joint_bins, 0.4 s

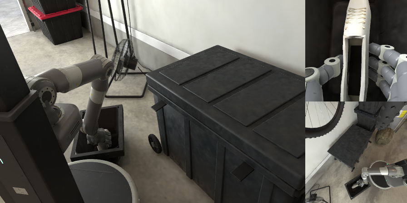R joints 15 98 21 95 21 -43 52, 539 100 135, 44 11 -89, 31 -95 4, 42, tips 0 -32 176, 30 32 178, 0 33 178, -30 36 178. Torso joints 452. Camera -567 -595 1273, 79 23 -57, 20 -97 -10

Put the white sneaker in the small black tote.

127 148 126 106 119 133 128 46 128 128 128 128 128 128 128 128 128 128 128 128 128
